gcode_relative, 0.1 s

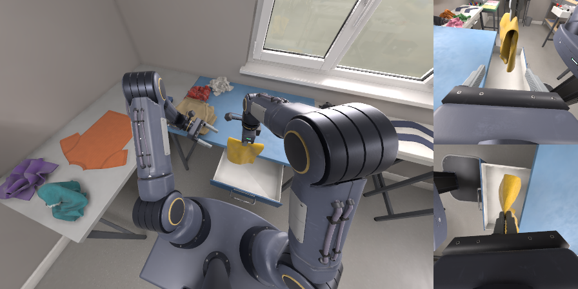R 436 20 1012, 0 0 -100, 99 17 0, 3. L 453 184 954, -1 -92 -38, -100 1 -1, 90. Base. Camera 40 24 1555, 53 18 -83, 32 -95 0

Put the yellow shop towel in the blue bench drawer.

T1 G91 G1 X0.0 Y0.0 Z0.0 A0.0 B0.0 C0.0 S0.0
T2 G91 G1 X-0.8 Y-15.4 Z-0.1
